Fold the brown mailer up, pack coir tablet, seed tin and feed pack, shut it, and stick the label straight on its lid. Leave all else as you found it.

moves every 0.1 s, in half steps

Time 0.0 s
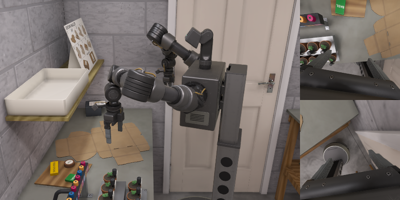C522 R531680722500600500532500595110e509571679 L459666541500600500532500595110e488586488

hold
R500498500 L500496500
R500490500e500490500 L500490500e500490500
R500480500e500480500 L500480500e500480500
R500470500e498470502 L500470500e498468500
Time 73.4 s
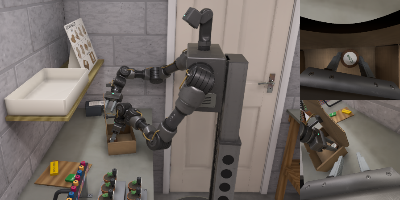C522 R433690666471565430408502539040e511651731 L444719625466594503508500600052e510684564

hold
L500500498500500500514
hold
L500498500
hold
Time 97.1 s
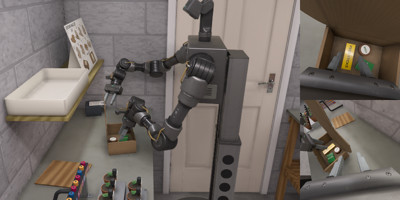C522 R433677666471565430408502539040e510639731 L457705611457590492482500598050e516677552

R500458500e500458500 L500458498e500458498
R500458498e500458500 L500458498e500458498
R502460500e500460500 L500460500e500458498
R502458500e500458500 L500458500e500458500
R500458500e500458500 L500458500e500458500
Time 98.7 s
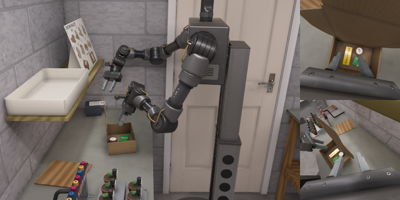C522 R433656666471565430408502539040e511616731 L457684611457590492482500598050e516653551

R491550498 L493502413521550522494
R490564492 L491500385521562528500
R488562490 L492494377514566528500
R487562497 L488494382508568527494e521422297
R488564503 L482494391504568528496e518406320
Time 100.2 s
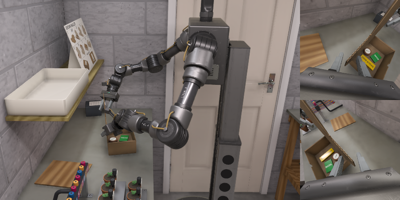C522 R428684652471565430408501540040e507625715 L442684581447565555571498570040e521638494

hold
hold
L500500502
L500500502
R500500500
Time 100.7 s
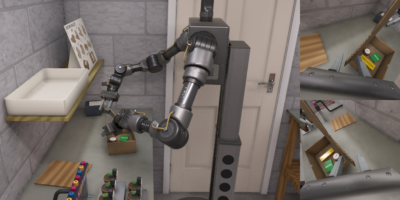C522 R428684652471565430408501540040e507625715 L442684581447565555571498570040e521638495

hold
hold
R503502503500500500460 L504500499500500500460
R508502507 L510500498
R514500507 L516500499
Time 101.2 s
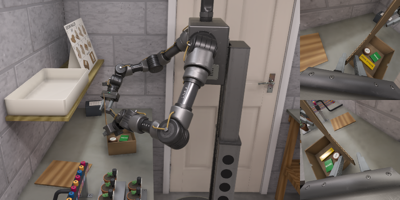C522 R429684653471565430408501540034e507626715 L443684581447565555571498570019e521638494

R522498505 L521500502
R525500503 L522500505
R526500498 L523500509
R520500498500500500500 L519500510
R516500499500502500500 L515500511500496500500
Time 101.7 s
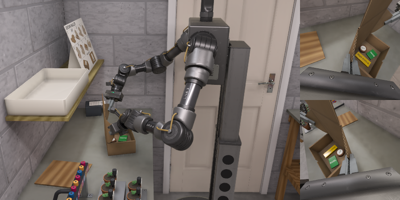C522 R435684653471565430408501540003e513628719 L448684583447565555571498571002e525639493

R518502496498518502500 L510500516498486502500
R521502495498534502500 L507500521499476504500
R524502497498542502500 L506500525500472502500
R522502497498542500500 L499500525500470502500
R517504494498542502500 L497500525502470502500
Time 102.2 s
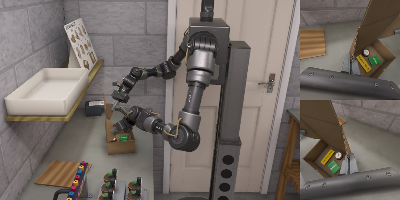C522 R440684654448564444426500567003e529638722 L449684587434564539552501586002e533647502

R517504492499542504500 L497502523503470503500
R519504492497542505500 L501502524503470505500e533540575
R519504492497544505500 L501502524503470505500
R519504492495544507500 L501502524502470508500
R517506492496542509500 L502504526502470508500
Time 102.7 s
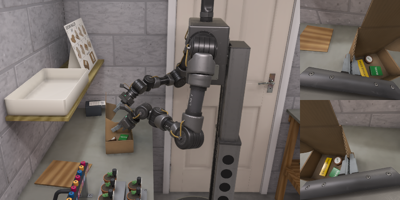C522 R444685652427561469459498591003e547650714 L449685591422560519526502597002e541657523

R517506492494542510500 L501504524504468509500
R517506492494542510500 L503504524504470509500
R516508490493542514500 L505506521505472513500
R519510492494538518500 L506510519506474519500
R523514495493534526500 L508514517506480525500
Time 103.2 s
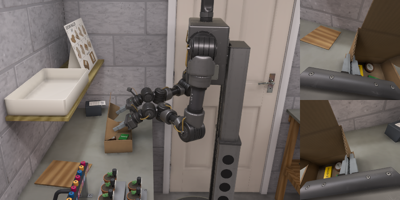C522 R449687651413550495495500600003e560659695 L451687597413549499499501600002e547661547

R524516499494528530500 L509516514506486529500
R522518499497518533500 L512518510505492532500
R518518500499508533500 L515520505503496532500
R517520502501502534500 L516522500501500534500
R515522503501500534500 L516524500499502535500
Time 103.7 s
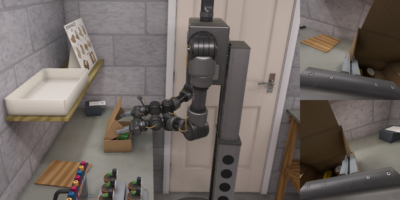C522 R454691651402521503504503600003e569661686 L454691598402521495495497600002e553661551

R513524501502498536500 L516524499499502535500
R513522501503498534500 L514522499499502533500
R508514500502500520500 L508514500498502521500
L504506499
R500500498500500500500
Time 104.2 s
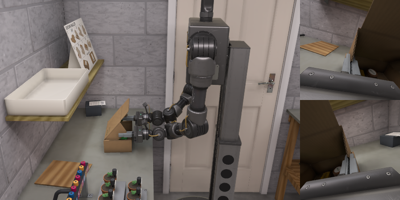C522 R456695651400502502502503600003e569661681 L456695598400502497497498600002e553661556

hold
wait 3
R498498498
hold
R500500498
hold
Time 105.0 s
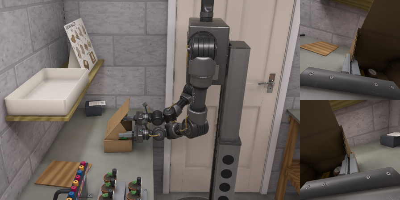C522 R456695651400502502502503600002e568661682 L456695598400502497497498600002e553661556

hold
L500500502502500500514
L502498502e495500497
L513498501
L525498501
L546496496
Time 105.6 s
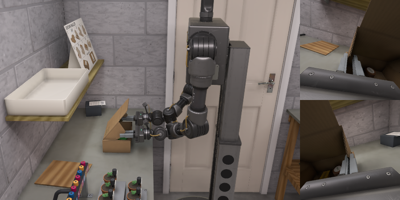C522 R456695651400503502502503600002e569661682 L459695598400502497497498600016e554661556

R500498500 L559490487500504500500
L548476467495520495500
L528460449489538488500
L506444443484550483500
L487428452481556480500e429440288
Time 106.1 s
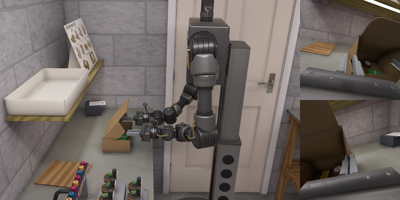C522 R456695651400502502502502600003e568661682 L468687589402511519519503598016e558658523

L465414473479560480500
L444408498475564479500
L434412516475562479540
L431418521473558479540
L439430528473554481540
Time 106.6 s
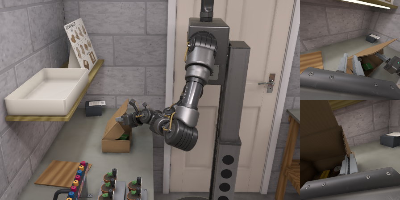C522 R456695651400503502502502600003e568661682 L456665589429536561568513572019e524632486

L448444552471552480540
L462462578466554477540
L479484599464554475527e340424590
L491500606463554473500e347430624
L500510611463552471500
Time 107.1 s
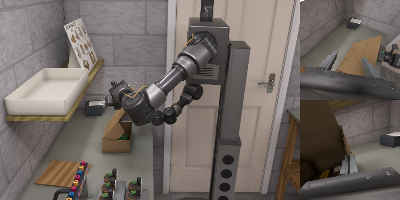C522 R456695650400503502502502600003e568661681 L448658609471565571595511528075e485610499

L506510601463548471500
L528520563475530481500
L548534524
L553548501499502496500
L542550497
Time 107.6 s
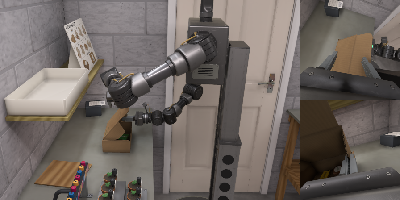C522 R456695651400502502502502600003e569661682 L456664624497579562600500505075e472607521

L524558499499500496500
L509562502
L495558503500500498500
L488550501500500500490
L483538498500500510500
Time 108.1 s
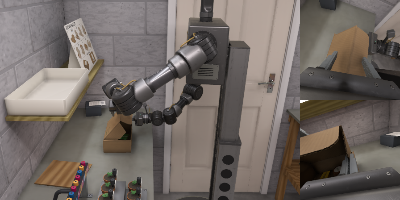C522 R456695651400502502502502600003e568661682 L458678624500578562600496504075e476614522

L481530496499498525473
L479520496497498535500e513514487
L484512500498498539469
L485508499498500539500
L492506500498500537500
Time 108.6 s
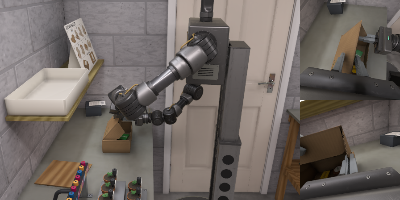C522 R456695651400503502502502600003e569661681 L453682624478576561597524505025e480618519

L498506498497500523500
L498504498
hold
hold
L500500500
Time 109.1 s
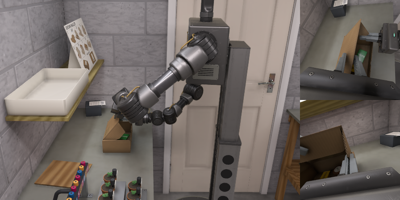C522 R456695651400503502502502600003e569661681 L453682624471574560594534504024e481620518

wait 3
L500500500
hold
hold
R500498500500500502500
hold
R500498500500500502514
hold
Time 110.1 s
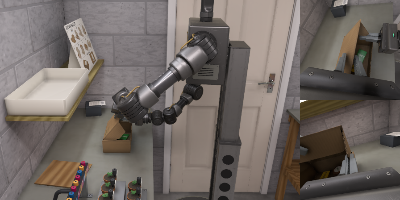C522 R456695651400503502502502600004e569661681 L453682624471574560594534504024e481620518

R506496501
R518498500
R538498504 L504510501500502510500
R555494508 L514526499500506527500
R574492519 L522538497499508535500
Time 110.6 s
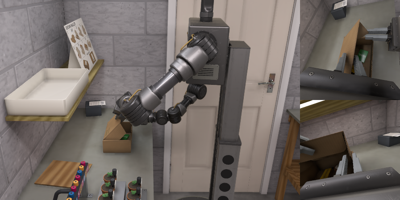C522 R465694652400502502502502600016e575661684 L455685624464570562590545502024e484623517

R589492532 L520540496499504533500
R566496559485500499516 L516538497499500531503
R514500591459500499500 L514538499498498529500
R465506612442502498500e493486569 L512540499498498529500
R439512614440502499500 L508540498498500529500
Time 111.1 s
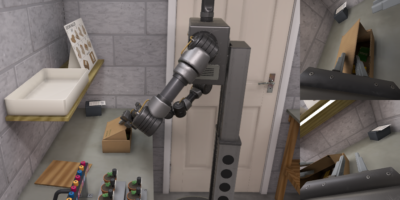C522 R471694673400504502503532595032e586657698 L460693624447558562574567501029e496635517

R429514614440502497500 L514532497499500515505
R433516615439500495500 L522518497499498488500
R433514615439500495500 L529504500501498469500e479480490
R431516613439502495500 L531498499500500461500e469472490
R423516609441504490500 L531500501499502459516
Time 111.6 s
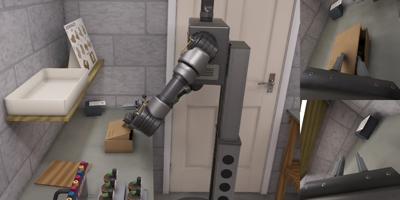C522 R453698702400508499506576565032e574655711 L466696623457566561584554501042e496635516

R418518602442506488500 L531504499499502459500
R415514600444506488500 L524512499500500461500
R420514603448508485500 L518524500501500465500
R420512603449510481500 L508530500500500471500
R415514590446512479500 L504530499499500478500
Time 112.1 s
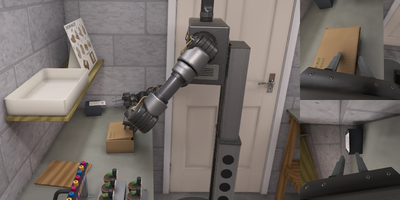C522 R431702729402521499520596520032e553650717 L470700623478575562596527501051e492632518

R430510562457510481500 L502528500499500486500
R461506529477506489500 L502530500
L498512502
hold
hold
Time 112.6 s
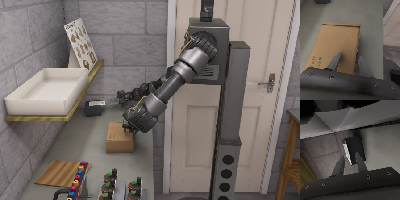C522 R424703735404527499527596504032e540646718 L470703623481576562597523501052e492632519

hold
hold
hold
hold
R474502495 L502474500
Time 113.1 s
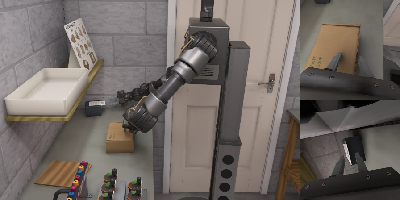C522 R424703735404527499527596505032e540646718 L471703623481576562597523501052e492632519

R453504490 L495450497500498498460
R450502486 L462450484504482491460e482472483
R463502492502500500468 L432472470507464484460e491480479
R481500496 L418482463510454481460e499488478
R494500499500500500500 L418484463513454483500e502492481
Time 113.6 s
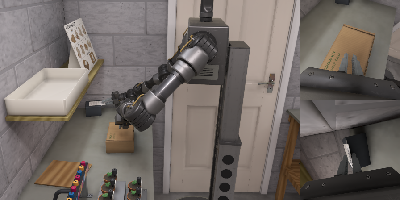C522 R414703733404527499527596505006e526642714 L457694617474575560595511528012e489628515

L418484461513454483500
R500500502 L423484466513456483500
L448492479508472488500
L478498493
hold
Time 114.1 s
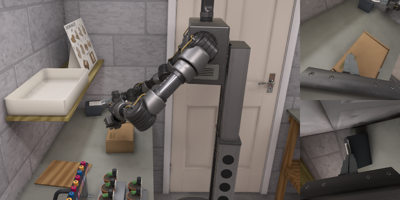C522 R414702733403526499526597505000e526641714 L444691611467574558586499550000e489626512

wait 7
L498502500
hold
hold
hold
R500490502
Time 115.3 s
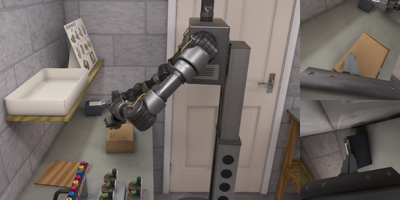C522 R414702733403526499526597505000e525641713 L444692611466574558586500550000e489626512

R500468502
R494440501e549508536
R491422498500500498500
R497416484503502493500
R508422470503506487500
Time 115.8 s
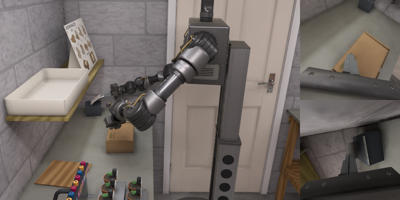C522 R412687732404529500529595505000e537643722 L444692611466574558586500550000e489626512

R524448443504508483500
R536476422504508483500
R542496409502508483500e535526474
R541500407502508483500e526526468
R541502405503510485500e521528456
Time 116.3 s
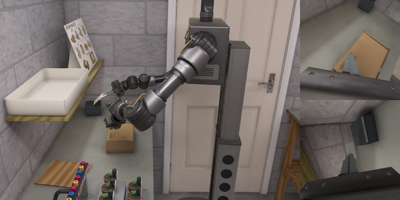C522 R421680712411544508545589505000e547649718 L444692611466574558586500550000e489626512

R542504409501510487500e518528449
R541504407499508488500e515526446
R543504407500508490500e512524442
R542504409501508496500e511522438
R541506407502506500500e512522434
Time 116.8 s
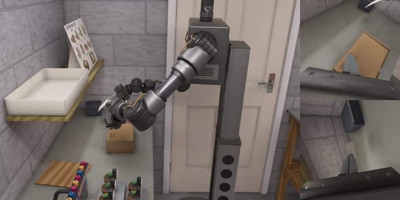C522 R433681688416552515553585502000e552655704 L444692611466574558586500550000e489626512

R542504409501506504500e513522430
R542504409501506506500e517520427
R542504409500504510500e521516426
R542502409501502512500e527512427
R543504409501502514500e531510428
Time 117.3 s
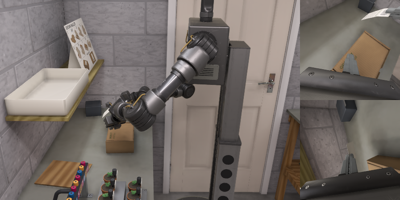C522 R444682663413546518547588501000e557660685 L444692611466574558586500550000e489626512

R542504409500502516500e532508432
R542504409500500516500e531504436
R543504407499498515500
R542502409499498515500
R540504413497498515500
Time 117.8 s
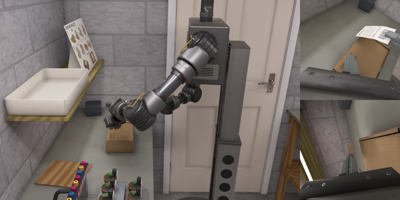C522 R455683639408534518535594501000e565661668 L444692611466574558586500550000e489626512

R527502445498498509500
R510500479
hold
hold
hold
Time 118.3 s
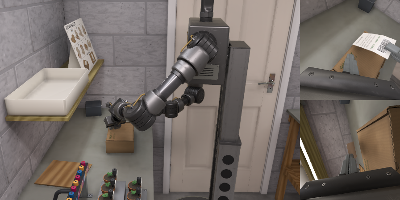C522 R458683632406531516531595500000e568660663 L444692611466574558586500550000e489626512

hold
R516520499500496500500 L505502515500498500500
R530540497500492500500 L509506533500496500500
R530548497e516504519 L511508543500496500500
R520544500 L509508543
